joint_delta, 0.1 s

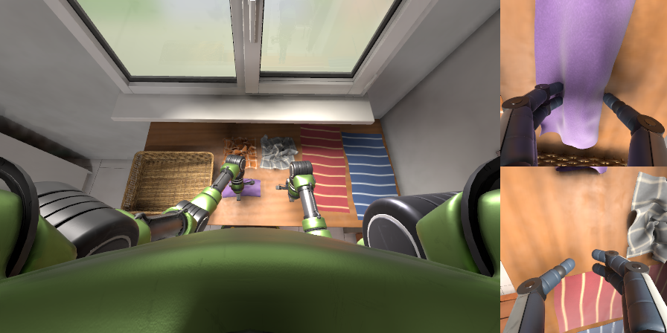R joints -5 -17 99 2 -110 5, 320 -200 101, 21 0 -98, 98 0 21, 24, tips 0 -21 146, 12 20 147, -12 20 147. L joints -25 5 61 18 -101 26, 339 61 19, 0 0 -100, -100 -5 0, 58, tips 0 38 145, 12 -38 147, -12 -38 147. Torso joints 798. Base. Head 0 69. Camera 88 -1 1027, 36 0 -93, 0 -100 0

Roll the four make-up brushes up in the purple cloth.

R500500500500500500501t500500500i500500500m500500500 L500502494500504499505t500502500i500498500m500498500 B500500500
